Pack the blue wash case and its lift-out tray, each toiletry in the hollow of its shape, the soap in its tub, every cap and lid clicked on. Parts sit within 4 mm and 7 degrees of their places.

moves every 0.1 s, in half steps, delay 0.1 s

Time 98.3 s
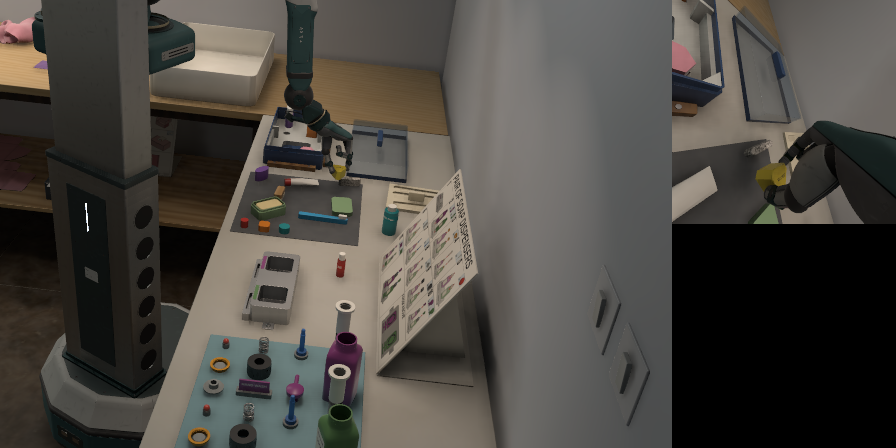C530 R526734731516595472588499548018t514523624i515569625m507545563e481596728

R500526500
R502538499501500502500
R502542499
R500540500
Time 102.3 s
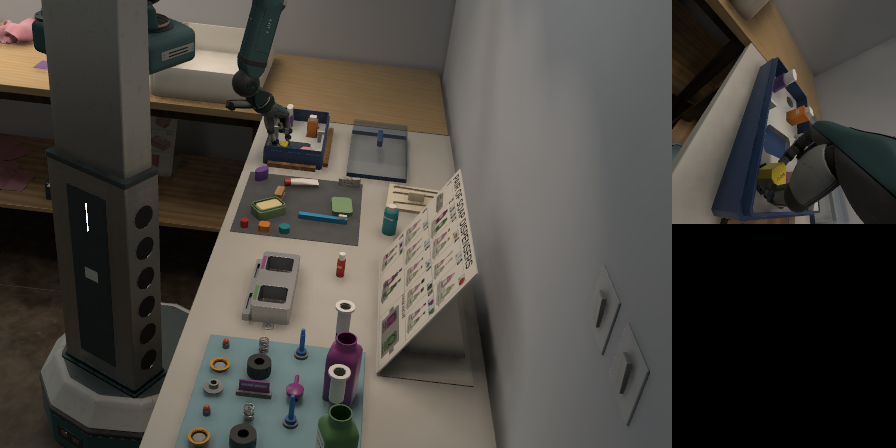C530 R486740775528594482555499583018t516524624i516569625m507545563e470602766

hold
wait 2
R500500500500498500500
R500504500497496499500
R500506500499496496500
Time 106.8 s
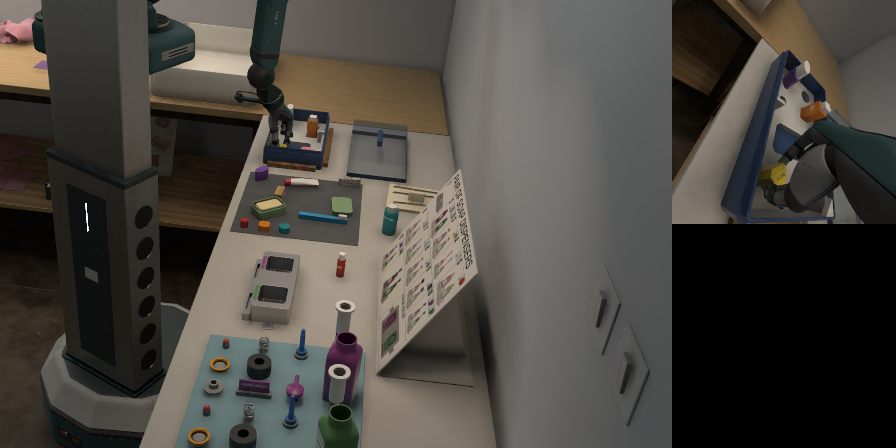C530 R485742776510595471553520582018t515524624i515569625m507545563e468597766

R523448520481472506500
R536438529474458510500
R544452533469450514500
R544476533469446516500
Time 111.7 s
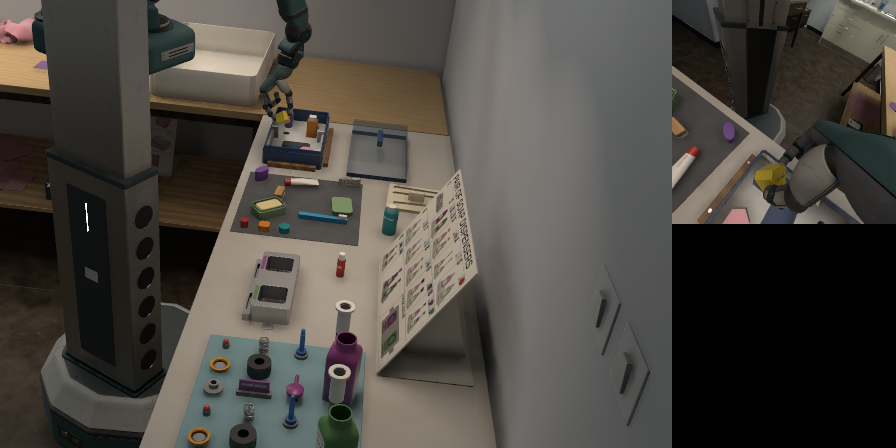C530 R483717776536590474407537498018t515523624i516568625m507545563e460582769

hold
B500500501
B500500509
Rt503515497i501488497 B500500524
B500500542
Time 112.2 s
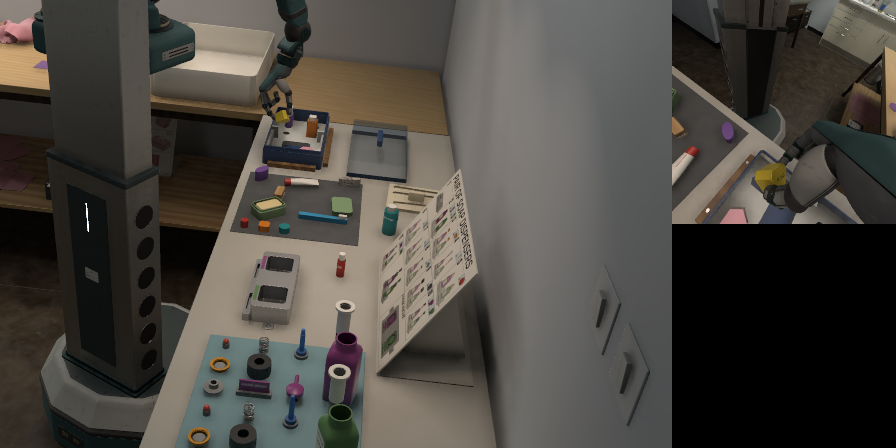C530 R482717778536590474407537497018t515523624i516568625m507545563e459582769

R497500503 B500500555
B500500564
B500500568
Rt500514497 B500500567
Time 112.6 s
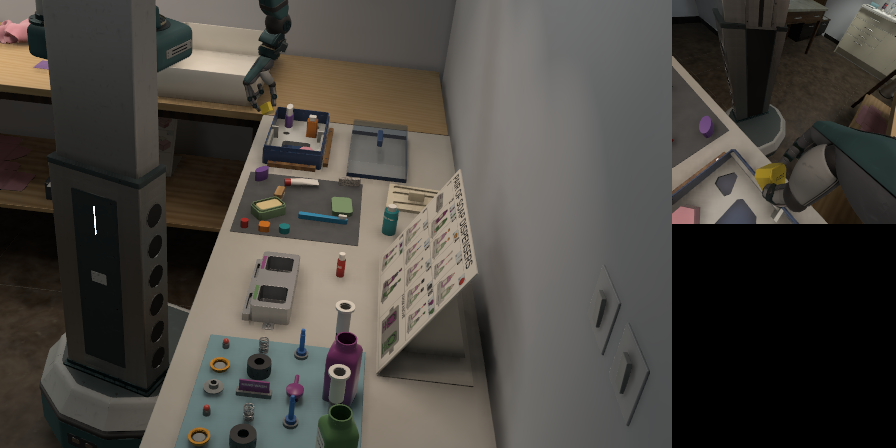C530 R468717792540590480409537481018t517523624i515568626m507545563e449582779

B500500560
B500500548
B500500533
B500500516
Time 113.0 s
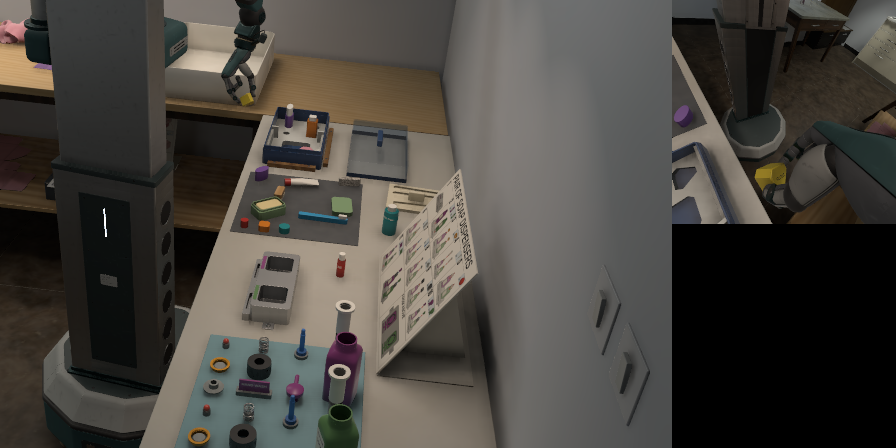C530 R453717804543589487413537467018t517523624i515568626m507545563e435582788

R504500499 B506500503
B518500498
R503502501500500500500 B533500499
B546500500
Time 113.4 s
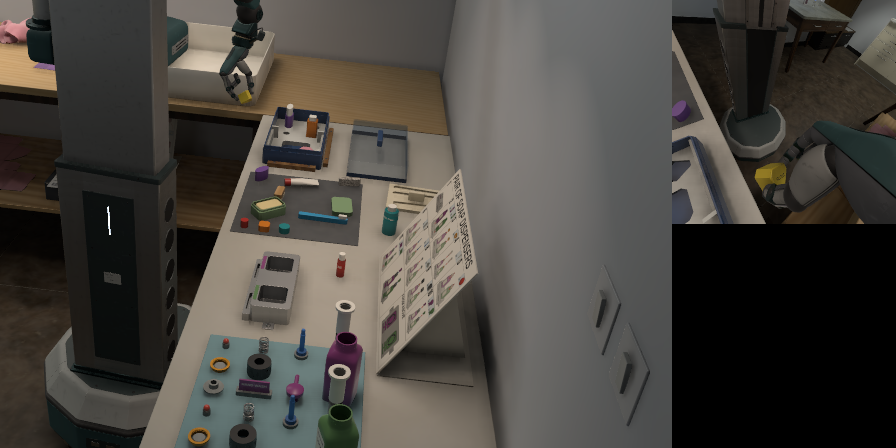C530 R453717809543590488414537466018t517523624i515568626m507545563e434582792

Rt499514497 B555500500
R501500502 B559500500
B559500500
B555500500
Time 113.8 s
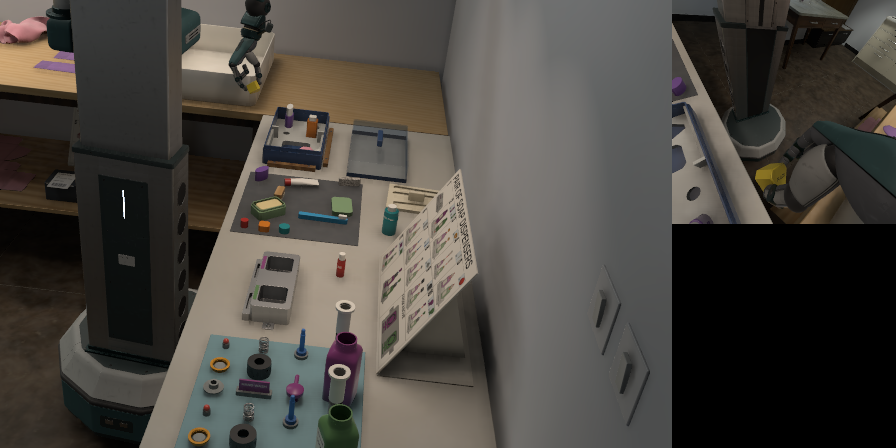C530 R457717832543590488414537465018t515524624i515568626m507545563e438582814

B546500500
B533500500
B518500500
B505500505
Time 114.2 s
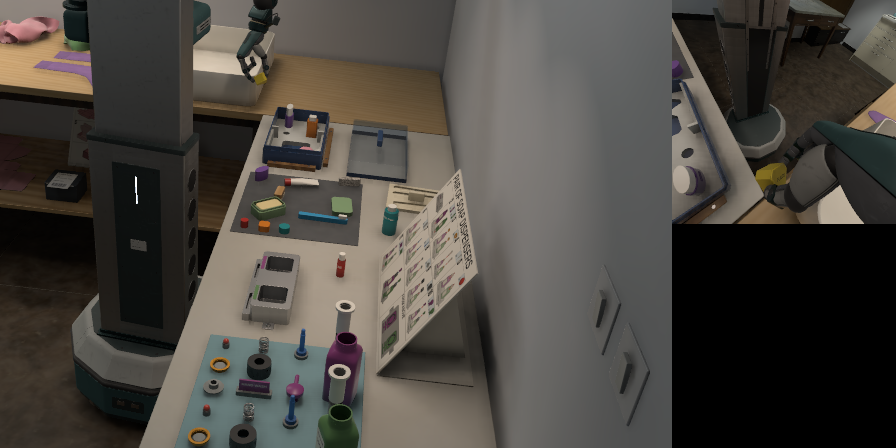C530 R461718850543590488414537465018t515524624i515568626m507545563e442582834

B500500519
B499500535
B500500542
B500500536
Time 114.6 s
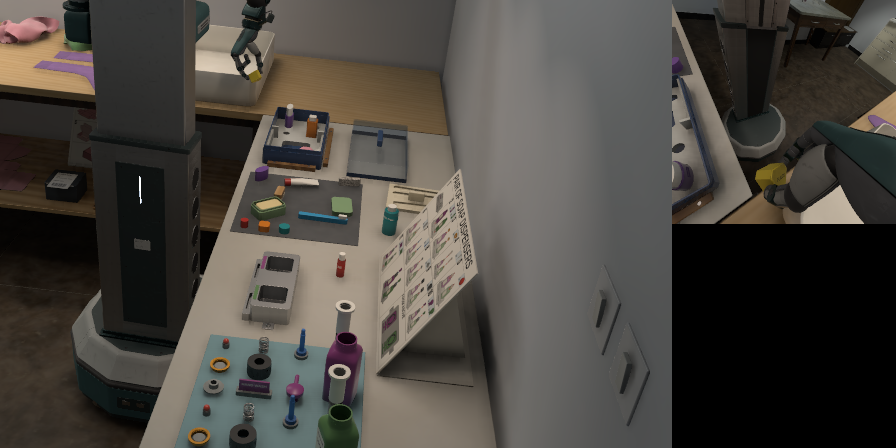C530 R454717854544590491416537460018t515524624i515568626m507545563e438582837

B500500521
hold
hold
hold
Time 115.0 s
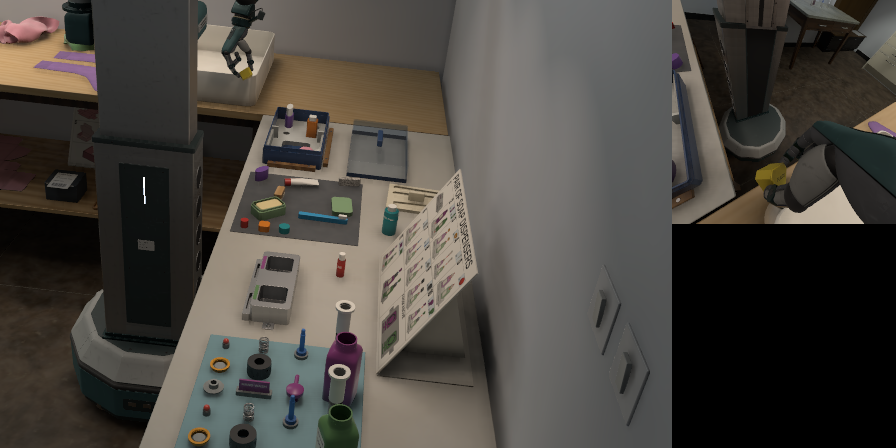C530 R449717857544590494419537455018t515524624i515568626m507545563e432582840

hold
hold
R503500497501506497500
R508500493501514496500
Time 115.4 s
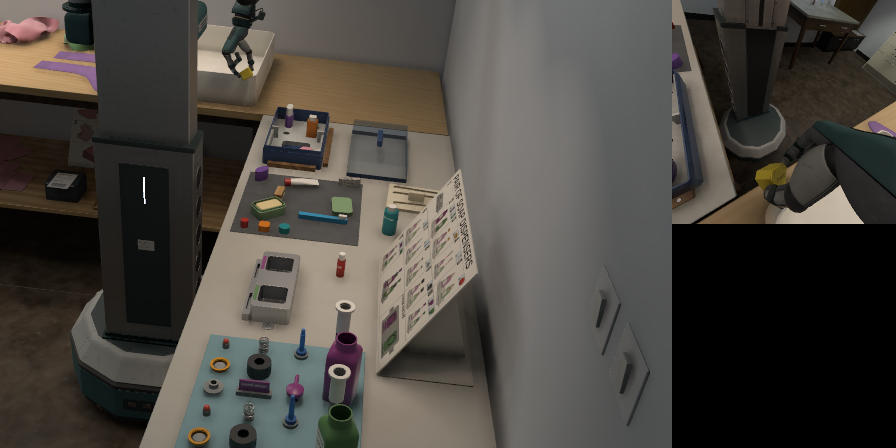C530 R449717857544589493418537456018t515524624i515568626m507545563e432582839

R520500483503530489500
R530502476504548484500
R535502470505558482500
R537500470505560482500
